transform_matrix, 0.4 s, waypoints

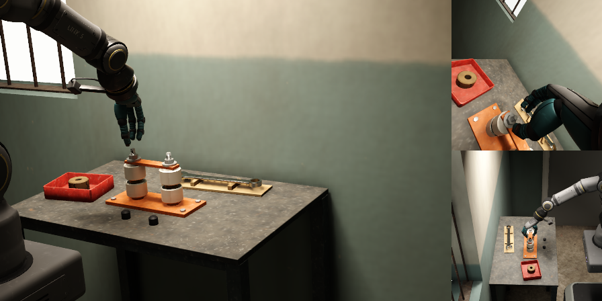R 503 45 940, -1 -1 -100, 96 27 -1, 30, tips 13 18 104, 20 61 105, 6 61 105. Base. Camera -609 -860 1319, 82 50 -28, 51 -86 -6
matrix: -0.265 0.964 -0.010 0.503 0.964 0.265 -0.007 0.045 -0.004 -0.011 -1.000 0.940; gripper: 0.030; thumb: 0.013 0.018 0.104; index: 0.020 0.061 0.105; middle: 0.006 0.061 0.105
base: 0.000 0.000 0.000

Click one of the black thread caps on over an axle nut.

matrix: -0.730 0.683 -0.001 0.490 0.683 0.730 -0.002 0.029 -0.001 -0.001 -1.000 0.941; gripper: 0.031; thumb: 0.012 0.018 0.104; index: 0.020 0.062 0.105; middle: 0.005 0.061 0.105
